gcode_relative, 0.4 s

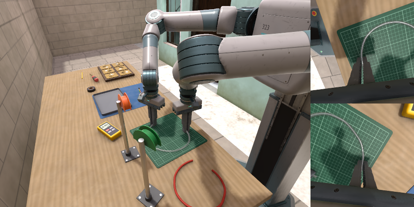R 544 -212 17, 0 0 -100, 60 -80 0, 6. L 400 -114 16, 0 0 -100, 99 12 0, 6. Camera 689 511 606, -18 -82 -54, -97 25 -5

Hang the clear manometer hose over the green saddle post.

T1 G91 G1 X-4.0 Y-2.7 Z32.9 A0.0 B0.0 C0.0 S0.0
T2 G91 G1 X-4.0 Y-2.0 Z33.4 A0.0 B-0.2 C-0.5 S0.0
